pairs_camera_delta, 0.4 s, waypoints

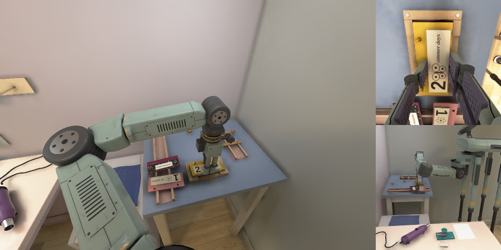R 76 157 541, 0 80 60, 23 58 -78, 33. Base. Camera 499, 0 -80 -60

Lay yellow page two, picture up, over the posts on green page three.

position x=+0 y=+4 z=+3 rotation rx=+0.1 ry=+0.0 rz=+0.0 grip=+15 | base forward=+0 left=+0 turn_left=+0.0
